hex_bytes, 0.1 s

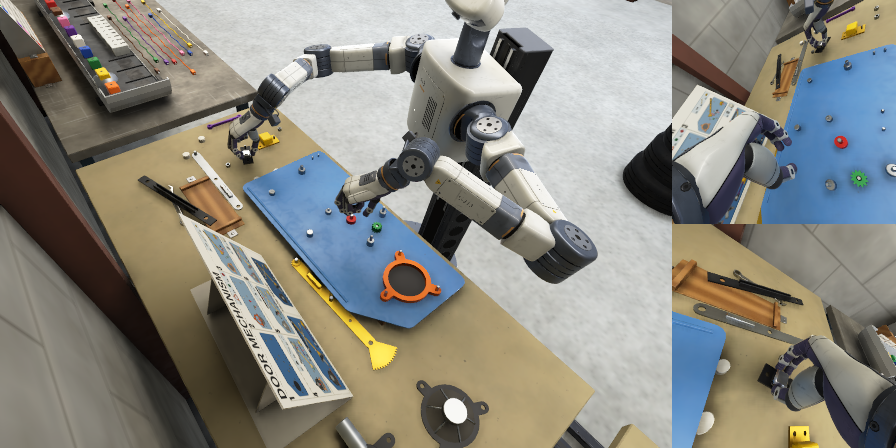R -238 777 916, 0 100 0, -96 0 -28, 21, tips 15 29 124, 24 64 126, 6 65 125, -10 42 56, -22 41 51. L 90 662 591, 0 100 0, 98 0 -19, 27, tips 15 -26 124, 24 -67 126, 6 -67 125, -10 -40 66, -21 -39 59. Base. Camera 826, 5 77 63, 100 -6 0

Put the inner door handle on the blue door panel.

80880070C800800800EF4800800800800800800800800800800800800800800800800800800800800800B94800800800800800800800800800800800800800800800800800800
